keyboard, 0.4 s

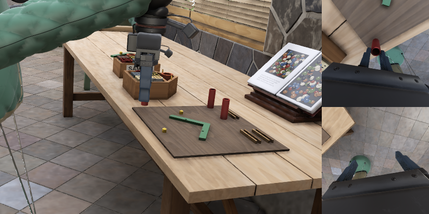R -12 234 868, 0 100 0, -1 0 -100, 110. L -26 413 1586, 0 100 0, -43 0 -90, 26. Camera 1310, 3 30 95, 100 -9 0

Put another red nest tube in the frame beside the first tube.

R> a1 L> a11 r58 w61 x6
